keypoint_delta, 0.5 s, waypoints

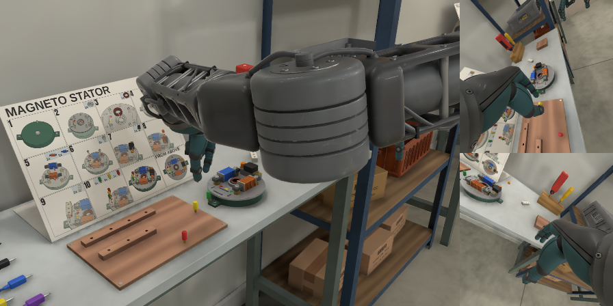R 360 421 969, 0 100 0, -64 0 77, 86, tips 15 -4 125, 24 97 125, 6 98 125, -10 40 66. L -52 386 774, -2 100 0, -34 -1 -94, 12, tips 15 -28 125, 15 -66 126, 7 -44 74, -10 -40 66. Base. Camera 529, 0 41 91, 100 -1 0

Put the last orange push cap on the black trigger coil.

R500500500497500504503500497t500500500i501500500m500500500r500500500 L494489704460492484435493497t500499500i500500500m500500499r500500499 B500500500
